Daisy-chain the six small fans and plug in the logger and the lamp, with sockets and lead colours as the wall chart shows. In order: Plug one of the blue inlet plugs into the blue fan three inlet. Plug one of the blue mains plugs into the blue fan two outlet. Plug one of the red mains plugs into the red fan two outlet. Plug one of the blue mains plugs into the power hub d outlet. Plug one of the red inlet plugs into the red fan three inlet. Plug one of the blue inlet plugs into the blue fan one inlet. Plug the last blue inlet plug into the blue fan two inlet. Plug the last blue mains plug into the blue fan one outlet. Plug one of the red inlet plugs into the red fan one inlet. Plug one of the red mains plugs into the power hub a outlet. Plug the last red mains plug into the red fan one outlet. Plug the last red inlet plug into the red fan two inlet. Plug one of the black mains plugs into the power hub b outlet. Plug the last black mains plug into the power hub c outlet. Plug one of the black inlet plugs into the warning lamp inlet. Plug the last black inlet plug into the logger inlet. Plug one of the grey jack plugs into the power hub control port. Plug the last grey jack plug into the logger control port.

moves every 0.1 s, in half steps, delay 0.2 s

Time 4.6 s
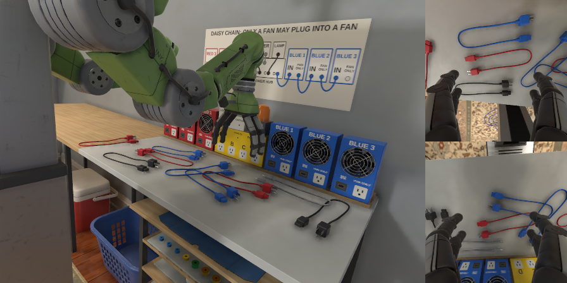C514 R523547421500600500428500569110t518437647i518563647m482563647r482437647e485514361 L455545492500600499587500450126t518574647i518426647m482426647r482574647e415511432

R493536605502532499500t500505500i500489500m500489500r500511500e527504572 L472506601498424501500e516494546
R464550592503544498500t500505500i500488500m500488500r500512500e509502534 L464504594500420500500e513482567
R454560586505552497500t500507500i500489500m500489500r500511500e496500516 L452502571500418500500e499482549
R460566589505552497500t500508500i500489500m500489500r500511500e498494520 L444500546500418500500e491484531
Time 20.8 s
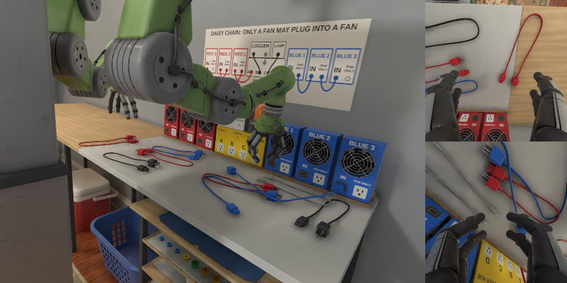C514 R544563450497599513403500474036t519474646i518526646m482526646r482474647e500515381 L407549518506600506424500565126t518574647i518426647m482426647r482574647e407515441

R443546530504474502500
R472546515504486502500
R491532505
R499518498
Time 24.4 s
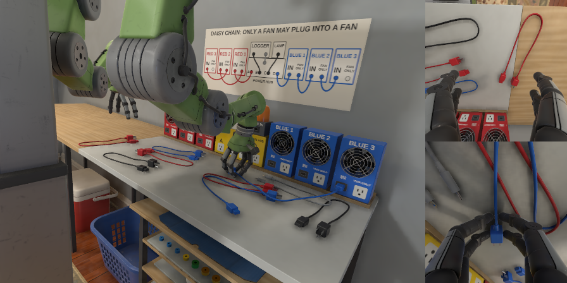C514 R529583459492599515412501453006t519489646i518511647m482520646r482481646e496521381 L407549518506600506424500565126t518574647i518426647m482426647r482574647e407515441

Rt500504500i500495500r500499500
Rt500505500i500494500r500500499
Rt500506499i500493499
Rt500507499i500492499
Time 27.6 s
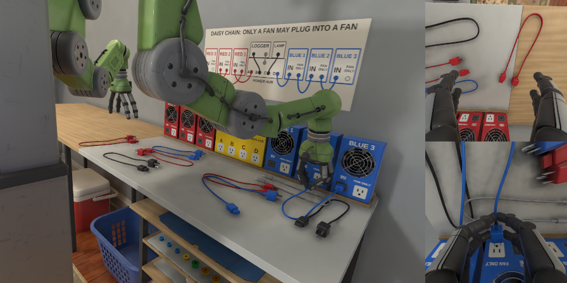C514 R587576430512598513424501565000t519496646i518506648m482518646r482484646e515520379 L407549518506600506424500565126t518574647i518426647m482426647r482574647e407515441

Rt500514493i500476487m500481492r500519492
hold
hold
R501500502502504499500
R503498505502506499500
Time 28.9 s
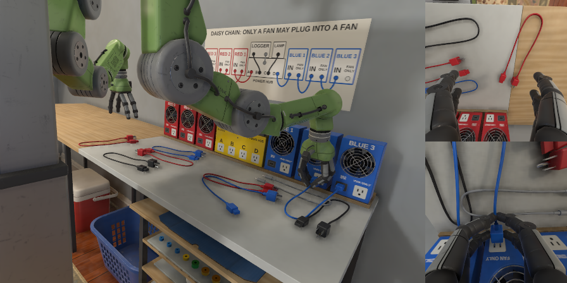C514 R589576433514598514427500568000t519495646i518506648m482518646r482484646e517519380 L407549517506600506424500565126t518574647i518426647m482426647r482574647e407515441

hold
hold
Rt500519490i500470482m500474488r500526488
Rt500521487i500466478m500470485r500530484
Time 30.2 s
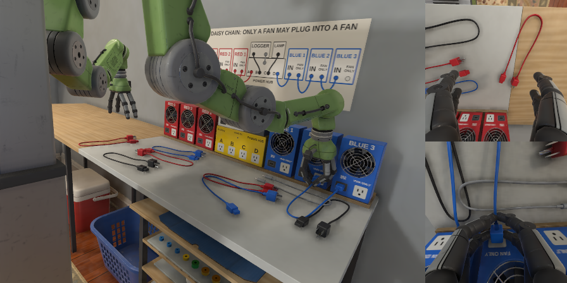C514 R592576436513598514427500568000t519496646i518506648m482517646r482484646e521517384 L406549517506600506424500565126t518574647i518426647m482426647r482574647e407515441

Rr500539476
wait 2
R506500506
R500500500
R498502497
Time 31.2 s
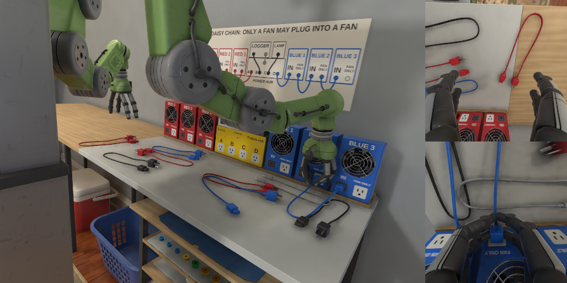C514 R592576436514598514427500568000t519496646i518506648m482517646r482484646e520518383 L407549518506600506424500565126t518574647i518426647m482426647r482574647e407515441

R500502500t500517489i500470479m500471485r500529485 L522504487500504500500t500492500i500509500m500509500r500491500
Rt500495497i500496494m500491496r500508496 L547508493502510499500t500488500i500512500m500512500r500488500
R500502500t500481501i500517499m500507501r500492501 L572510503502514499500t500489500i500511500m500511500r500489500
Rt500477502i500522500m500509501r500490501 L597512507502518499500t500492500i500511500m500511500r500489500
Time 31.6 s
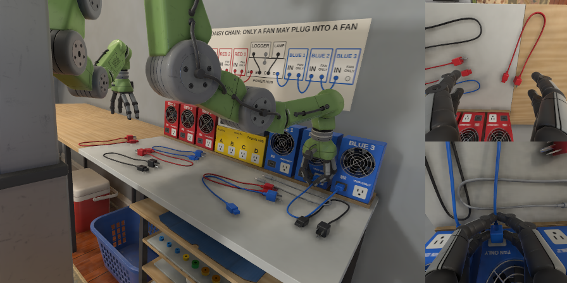C514 R592576436514598514427500568000t519495645i518506647m482518646r482484646e520518383 L411549516506600506427500568116t518566647i518434647m482434647r482566647e408516440

Rt500480501i500524501m500510501r500489501 L611512503502520499500t500494500i500511500m500511500r500489500
Rt500492500i500511500m500506500r500493500 L617512485501524497500t500495500i500511500m500511500r500489500
Rt500499500i500502500m500502500r500498500 L616510467501524497500t500495500i500511500m500511500r500489500
R499500498t500503500m500499500r500501500 L613510451501526497500t500493500i500511500m500511500r500489500
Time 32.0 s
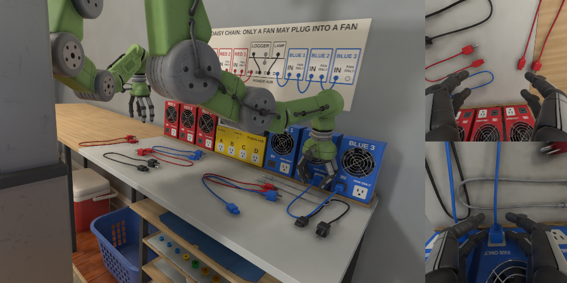C514 R592576436514598514427500568041t518471646i518528646m482527646r482473646e520518383 L433551516507600506437499578093t518556647i518448647m482448647r482552647e413518442

R498498497t500502500 L610510443501526497500t500492500i500511500m500511500r500489500
R493490492 L608512435500526496500t500491500i500512500m500512500r500488500
R489476486 L603512431500526496500t500491500i500512500m500512500r500488500
R483458468 L599512424500528496500t500491500i500511500m500511500r500489500
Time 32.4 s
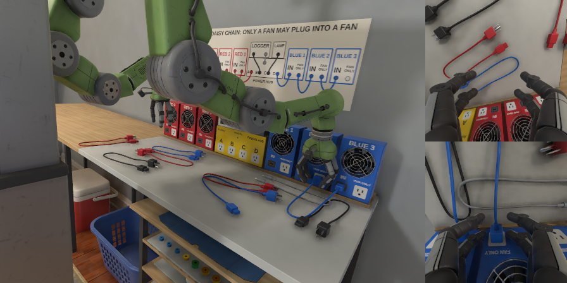C514 R592575436514598514427500568037t518474646i518526646m482526646r482474646e520518383 L456553506508600505452499588071t518548647i518460647m482460647r482540647e417520439

R479442450 L594512420500530496500t500492500i500505500m500505500r500495500
R477444423498498504500 L586512411500530496500t500489500i500504500m500504500r500496500
R478452401496498505500 L581512406500532496500t500497500i500506499m500506499r500494499
R478462387494498506500 L576512401500532496500t500488497i500520494m500520494r500480494
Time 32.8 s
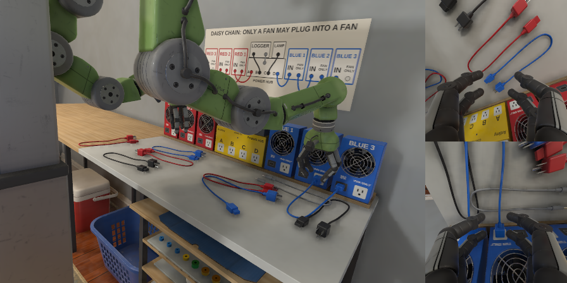C514 R588564426513598514427500568036t518474646i518526646m482526646r482474646e515517377 L476555490511599504471500596051t518537647i518469647m482469647r482531647e420522434

R481470383494498506500 L574512402500534496500t500496500i500500499m500500499r500500499
R481474383492498507500 L576514405500536496500t500492499i500505499m500505499r500495499
R481476383492498507500 L586514413498536497500t500500501i500490503m500490503r500510503
R481474383492498507500 L595514422498536497500
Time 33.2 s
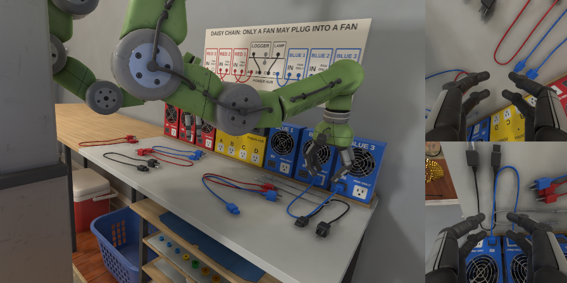C514 R584557403510599512426500567036t518474646i518526646m482526646r482474646e509516367 L492557470513599501494499600035t518528646i518477645m482477645r482523645e423525431

R484476384494498506500 L603514431498534497500
R484478393493498504500e487482475 L608514435500532496500t500501500
R484482407493498504500e493494481 L609512437499530494500e575480501
R487486433e497494488 L609512437499530494500m500499500
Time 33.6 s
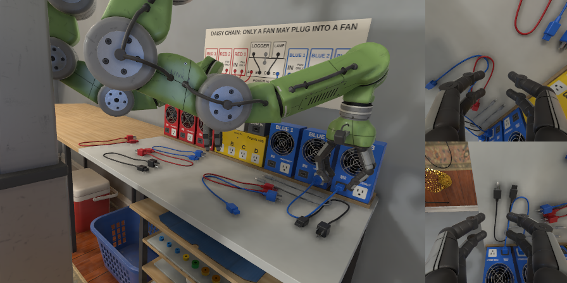C514 R581552380507599509425500566036t518474646i518526646m482526646r482474646e504513361 L513560455514599498518500598040t518528646i518472647m482472647r482528647e436524432

R492490456e502490492 L609510437499528494500e547482500
R494498478 L607516438500526496500
L604520440498522497500
L586534453498518497500
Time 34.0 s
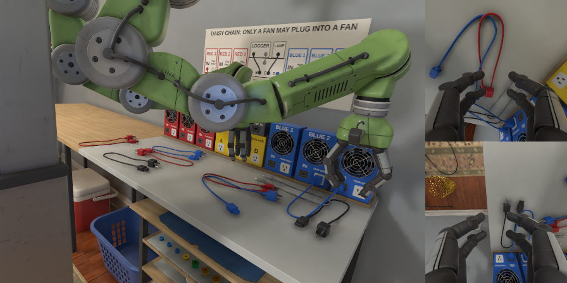C514 R579549369506600507424500565036t518474646i518526646m482526646r482474646e503513359 L535563442515599494537500593041t518529646i518472647m482471647r482528647e452519430

L559550467500514496500
L529546482500508496500
L508534493
L498520501
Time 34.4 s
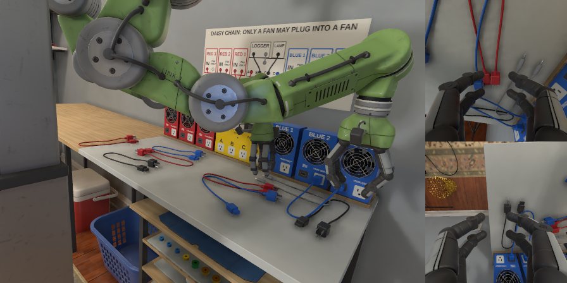C514 R580549369506600507424500565036t518474646i518526646m482526646r482474646e503513359 L549571434514599492547501588041t518529646i518472647m482471647r482528647e464516429

hold
L499504503
hold
hold
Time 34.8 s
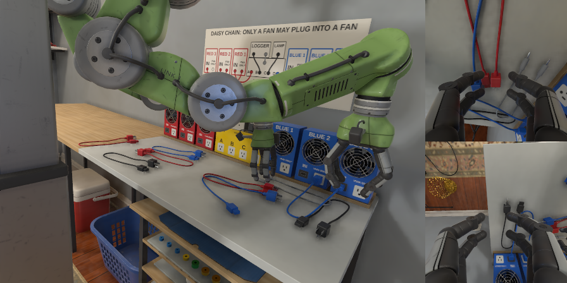C514 R579549369506600506424500565036t518474646i518526646m482526646r482474646e503513359 L549574434515598492547500588041t518529646i518472647m482471647r482528647e463517429

R497502499
hold
hold
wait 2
R497500502 L496500500
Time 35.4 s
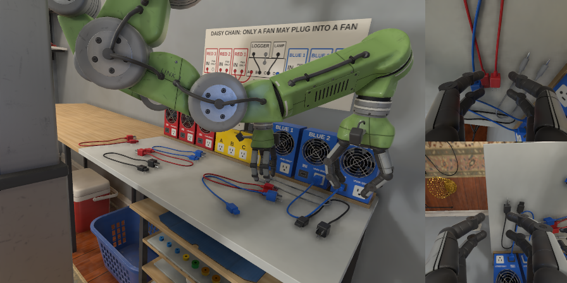C514 R579549369506600506424500565036t518474646i518526646m482526646r482474646e503513359 L549574434515598492547500588041t518529646i518472647m482471647r482528647e463517429

L494500501
hold
R496502500
hold
L498502501
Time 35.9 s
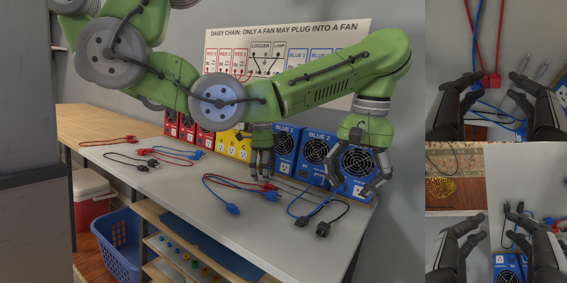C514 R579549370506600506424500565036t518474646i518526646m482526646r482474646e502513359 L549574434515598492547500588041t518529646i518472647m482471647r482528647e463518429

L491504501
L480506502
L471512506
L465520507
L468530505
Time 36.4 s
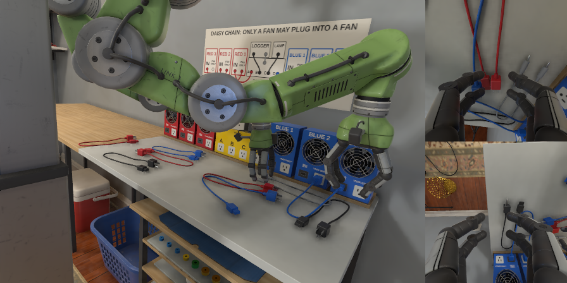C514 R579549370506600506424500565036t518474646i518526646m482526646r482474646e502513359 L547574435515598492547500588041t518529646i518472647m482471647r482528647e460520429

L477536505
L488534503
L497526499
L504514500
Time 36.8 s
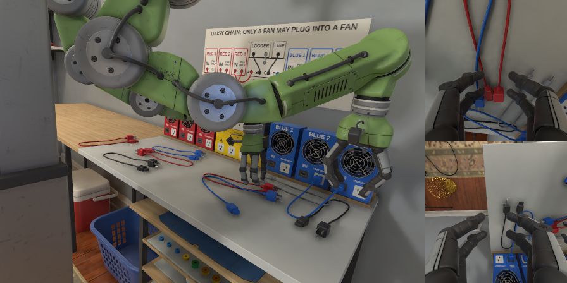C514 R579549370506600506424500565036t518474646i518526646m482526646r482474646e502513359 L541580436515598492547500588041t518529646i518472647m482471647r482528647e455523429

L512506500
L516506500
L521506499
L521506499
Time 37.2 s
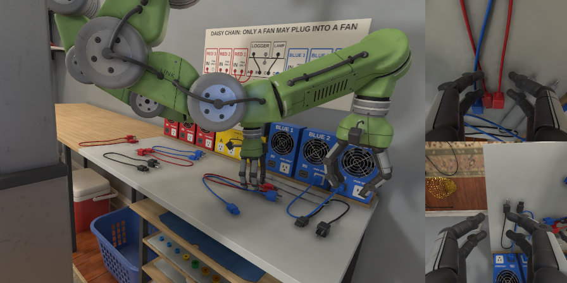C514 R579549370506600507424500565036t518474646i518526646m482526646r482474646e502513359 L543582436515599492547500588042t518529646i518471646m482471647r482528647e458522429

L521506499
L518504499
L513504499
L506506499
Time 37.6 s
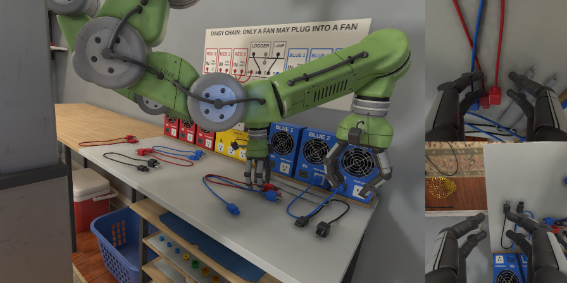C514 R579549370506600506424500565036t518474646i518526646m482526646r482474646e502513359 L547582436515599491547501588042t518529646i518471646m482471647r482528647e462520430

L503506498
hold
L500506500
hold
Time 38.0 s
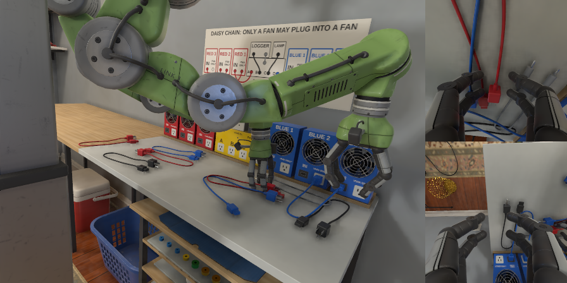C514 R579549370506600506424500565036t518474646i518526646m482526646r482474646e502513359 L549582435515599492547501588042t518529646i518471646m482471647r482528647e463519430

hold
hold
L501506495
L504506491
L504506491i500501501
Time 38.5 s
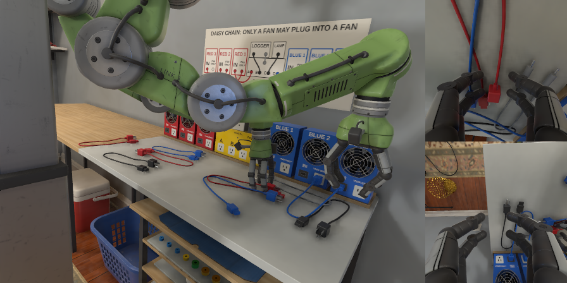C514 R579549370506600506424500565036t518474646i518526646m482526646r482474646e502513359 L549582435515599492547501588042t518529646i518471646m482471647r482528647e464519430

hold
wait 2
Lt500496501i500505501m500505500r500495500
Lt500496500i500505500
Lt500495500m500505500r500495500
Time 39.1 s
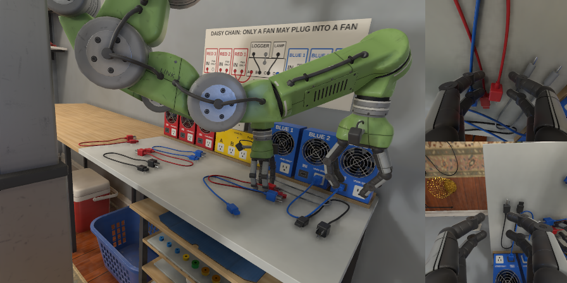C514 R579549370506600506424500565036t518474646i518526646m482526646r482474646e502513359 L550582434515599492547500588040t518529646i518473646m482471647r482528647e464519429

Lt500494500i500506500m500505500r500495500
Li500505500m500505500r500495500
Lt500495500i500505500m500505500r500495500
Lt500495500i500499500m500505500r500495500
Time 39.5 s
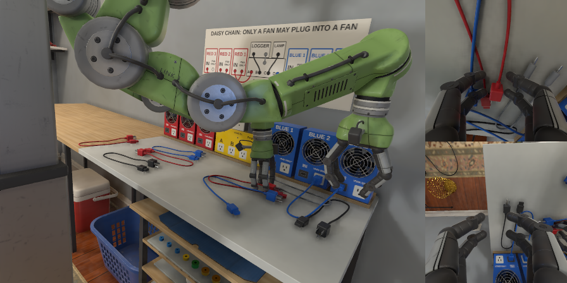C514 R579549370506600507424500565036t518474646i518526646m482526646r482474646e502513359 L550582434515599491547501588031t518522647i518475647m482477647r482522647e464518429

Lt500495500m500505500r500495500
Lt500495500m500501500r500499500
Lt500495500
Lt500495500
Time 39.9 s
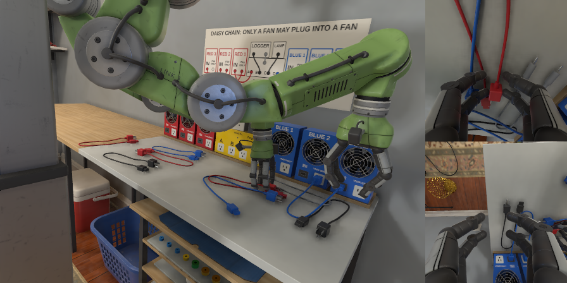C514 R579549370506600506424500565036t518474646i518526646m482526646r482474646e502513359 L550582434515599492547501588025t518516647i518475646m482481647r482518647e464519429

Lt500495500
Lt500495499
Lt500494499
Lt500495500
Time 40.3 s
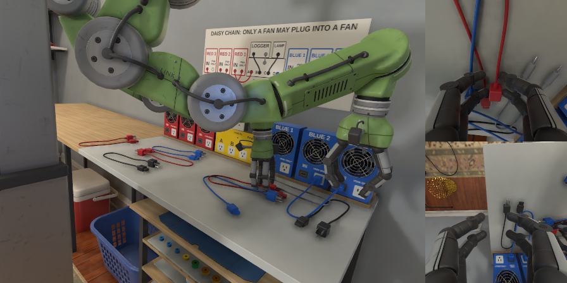C514 R579549370506600506424500565036t518474646i518526646m482526646r482474646e502513359 L550582434515598492547500588020t518510647i518474646m482480647r482519647e464519429

Lt500496500
Lt500496500
Lt500495500
Lt500494497i500508498m500510496r500490496
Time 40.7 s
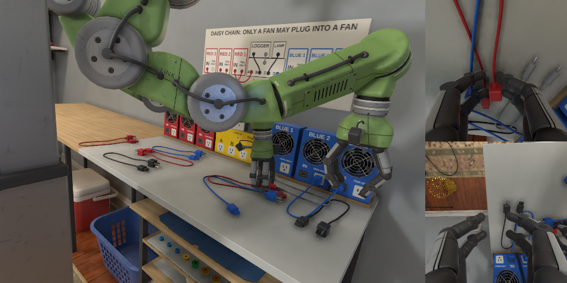C514 R579549370506600506424500565036t518474646i518526646m482526646r482474646e502513359 L550582434515598492547500588015t518505647i518474646m482480647r482519647e464519429

Lt500484491i500525491m500527488r500473488
Lt500476483i500540481m500541477r500460477
Lt500476483i500536480m500543474r500458474
L497496499i500535481r500460475
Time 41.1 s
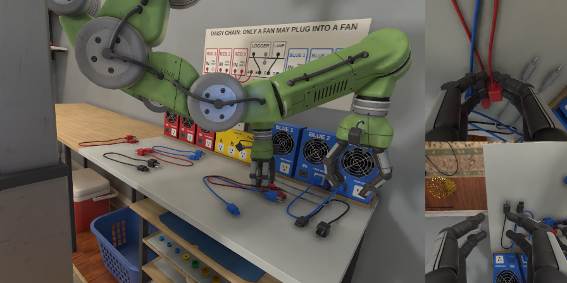C514 R579549370506600506424500565036t518474646i518526646m482526646r482474646e502513359 L550583434515598492547500588001t518499644i518482644m482481646r482516646e464519429

L497486499r500460475
L499478498
L497478499
L497482499
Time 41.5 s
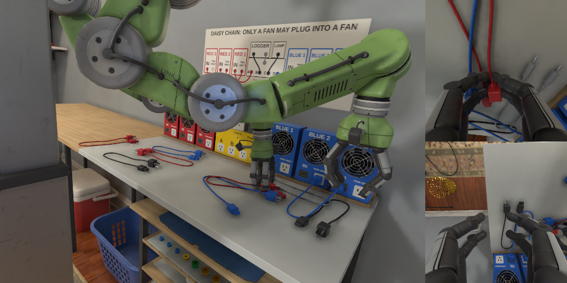C514 R579549370506600506424500565036t518474646i518526646m482526646r482474646e502513359 L550581434515598492547500588000t518499644i518482644m482482646r482515646e464519429

hold
hold
hold
L498490501
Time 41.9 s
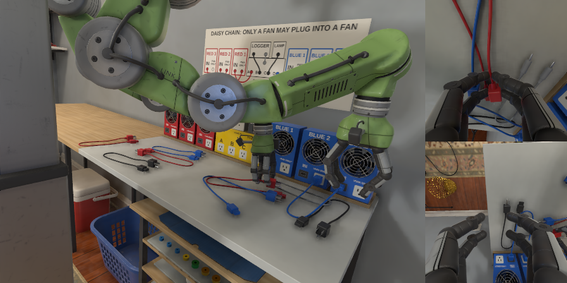C514 R579549370506600506424500565036t518474646i518526646m482526646r482474646e502513359 L550578434515598492547500588000t518499644i518482644m482482646r482515646e464518429

L498476501
L498456501
L493442504500496500500
L479424520500490500500
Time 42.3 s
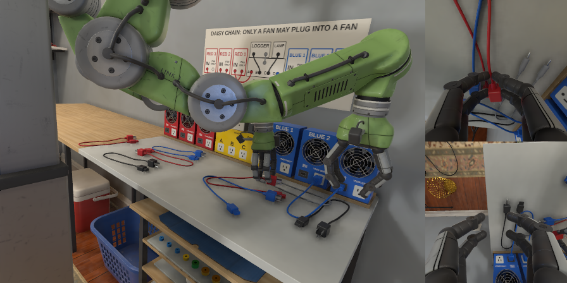C514 R579549370506600506424500565036t518474646i518526646m482526646r482474646e502513359 L550573434515598492547500588000t518498644i518482644m482482646r482515646e464517429

L460420538500484500500t500477484
L445430559500482500500
R496500500500500500500 L432450574499480503500
L426468582499478503500
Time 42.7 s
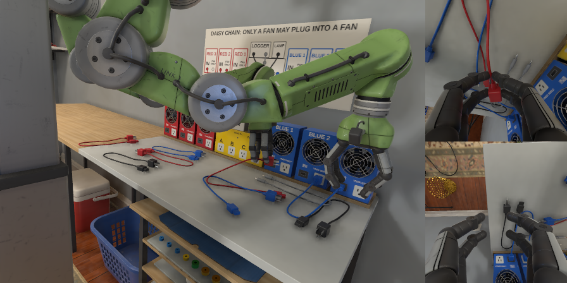C514 R579549370506600507424500565036t518474646i518526646m482526646r482474646e502513359 L544558441517598493538499592000t518498644i518482644m482482646r482515646e459516431

L422476584499478503500
L420482584501476502500
L416486581501474502500
L415492579499474503500
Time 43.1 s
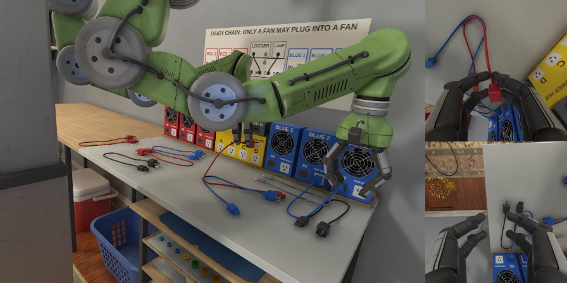C514 R579549370505600507424500565036t518474646i518526646m482526646r482474646e502513359 L528551458518598496523500597000t518498644i518482644m482482646r482515646e449517436

L414496578499474503500
L411498577501472502500
L410500575501472502500
L410502575501472502500
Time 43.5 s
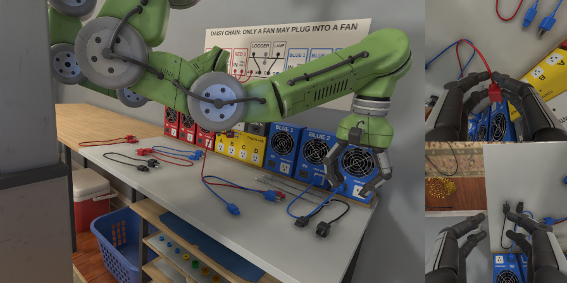C514 R579549370506600507424500565036t518474646i518526646m482526646r482474646e502513359 L511549474518598499504500600000t518498644i518482644m482482646r482515646e438519439

L410502575501470502500
L410502575501470502500
L412500574498470501500e468488512
L412502574498470501500
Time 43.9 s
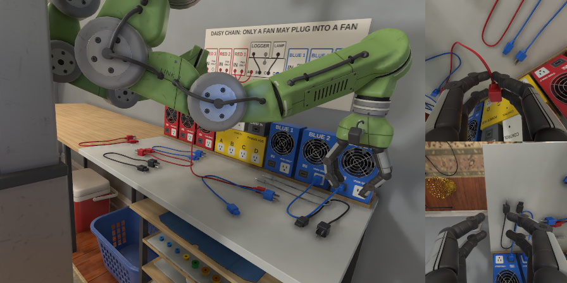C514 R579549370506600507424500565036t518474646i518526646m482526646r482474646e503513359 L493549489518598503484500599000t518498644i518482644m482482646r482515646e429520441

L412500574501470502500
L411502573501472502500
L413500573501472502500
L413500573501472502500
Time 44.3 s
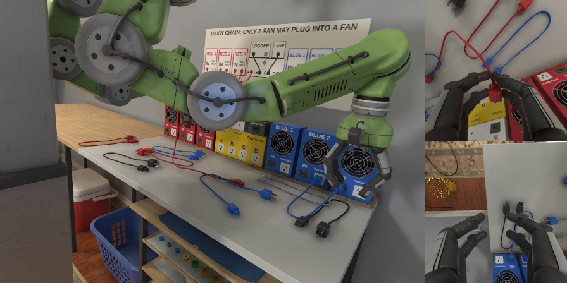C514 R579549370506600507424500565036t518474646i518526646m482526646r482474646e502512359 L476548505518598506464501593000t518498644i518482644m482482646r482515646e424519443

L413500573501472502500
L413500573503474501500
L418506573503476501500
L433528566500476500500
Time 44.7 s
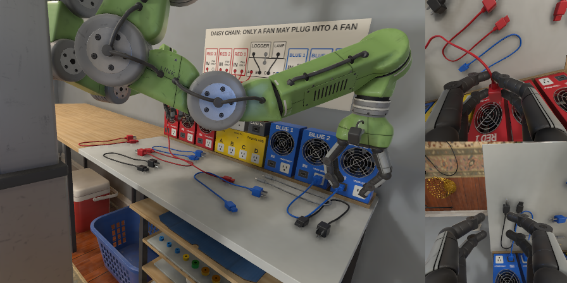C514 R579549370506600507424500565036t518474646i518526646m482526646r482474646e502512359 L458548520516598509446501584000t518498644i518482644m482482646r482515646e420518449

L454552556500476500500
L500576523501478502500
L541590494503480501500
L566592479503482501500
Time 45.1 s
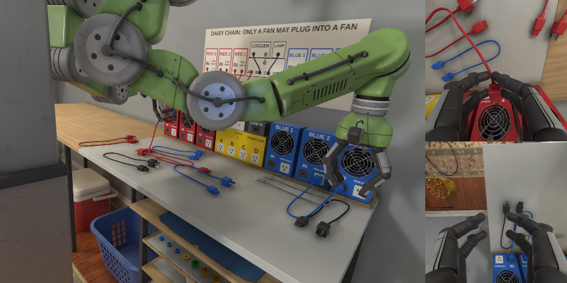C514 R579549370506600506424500565036t518474646i518526646m482526646r482474646e502512359 L449557531514598511433501574000t518498644i518483644m482482646r482515646e419522455

L572582484502484499500
L564560498502488499500
L551540511
L535520519502498499500
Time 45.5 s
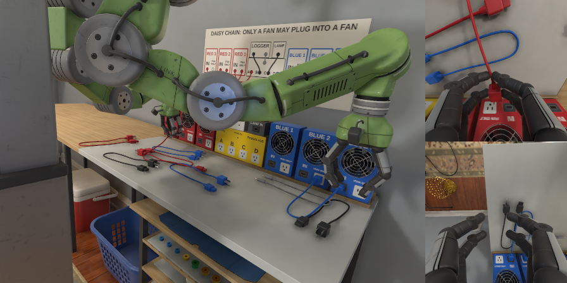C514 R579549370506600507424500565036t518474646i518526646m482526646r482474646e502512359 L462573529512598513425501566000t518498644i518483644m482482646r482515646e423528453

L521510515
L512504509
hold
L500500500502500499500
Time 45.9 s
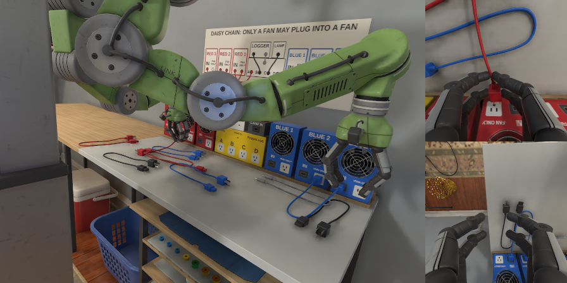C514 R579549370506600506424500565036t518474646i518526646m482526646r482474646e502512359 L467576533512598513424501566000t518498644i518483644m482482646r482515646e426528456

hold
hold
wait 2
L503500505502516499500
L503500510503528498500
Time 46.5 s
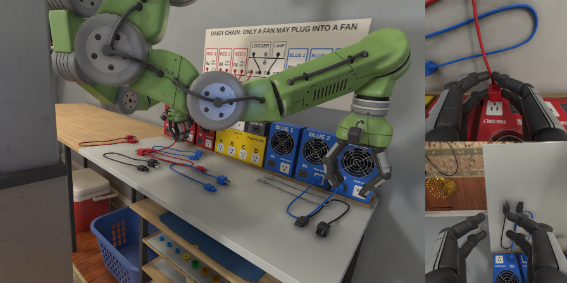C514 R579549370506600506424500565036t518474646i518526646m482526646r482474646e502512359 L468576533512598514424500566000t518498644i518483644m482482646r482515646e425528456

L503500510502522496500
L502502503
L502500503
L502500503
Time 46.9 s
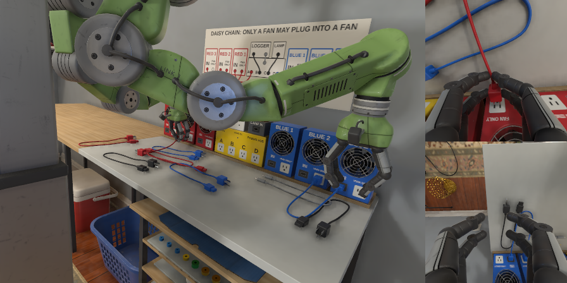C514 R579549370506600506424500565036t518474646i518526646m482526646r482474646e502512359 L469576534516598513434501575000t519498644i518483644m482482646r482515646e426527457

L502502503
L505502504
L506500506
L507500508
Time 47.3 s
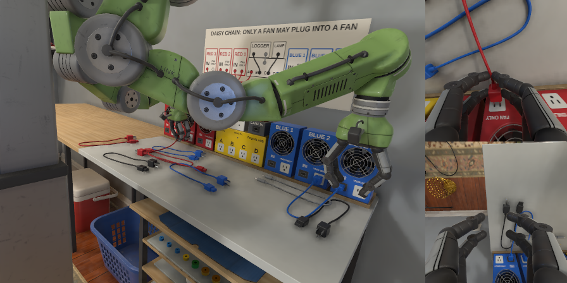C514 R579549370506600506424500565036t518474646i518526646m482526646r482474646e502512359 L469576535516598513434501575000t519498644i518483644m482482646r482515646e426527458

L506502506
L504500507
L503500505
hold
